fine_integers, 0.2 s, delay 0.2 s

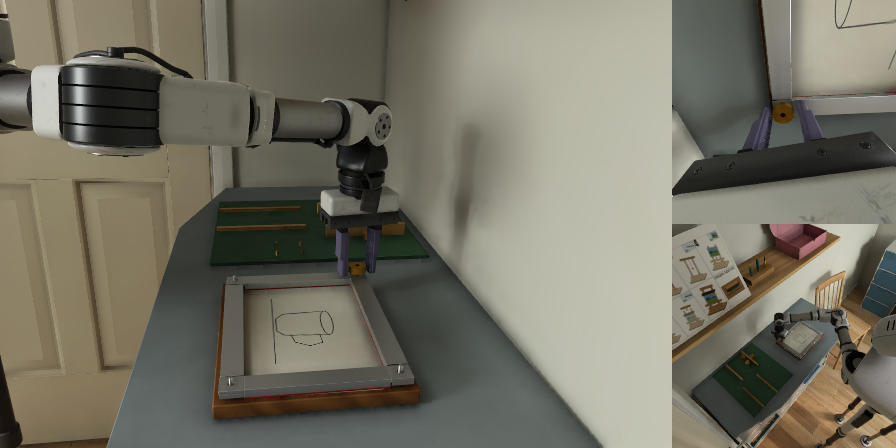R 778 -54 50, -1 0 -100, -98 -18 1, 36. Base. Camera 611 -831 402, 16 93 -34, 99 -16 2
77830,-5409,4973,24078,-20124,-148,3579,0,0,0

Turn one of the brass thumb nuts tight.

77845,-5456,5275,30767,-6539,-107,3579,-15,19,1
